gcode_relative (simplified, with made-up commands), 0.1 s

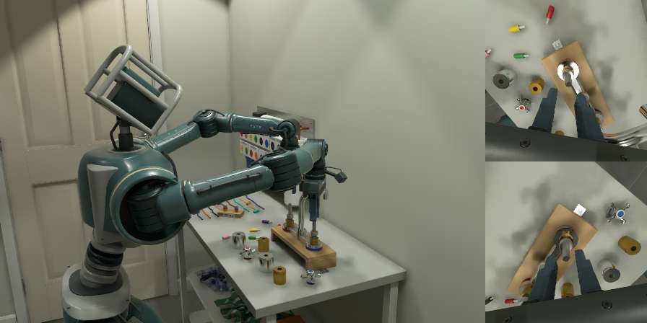R 559 -93 960, 0 -1 -100, -68 -73 1, 26. L 554 67 999, -1 0 -100, 76 -65 -1, 25. Base. Camera -88 -1172 1444, 35 91 -24, 93 -37 -3

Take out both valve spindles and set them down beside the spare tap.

T1 G91 G1 X0.0 Y0.2 Z-9.1 A0.0 B0.2 C-0.6 S25.9
T2 G91 G1 X0.6 Y-0.2 Z-17.6 A0.1 B0.1 C-1.0 S25.5
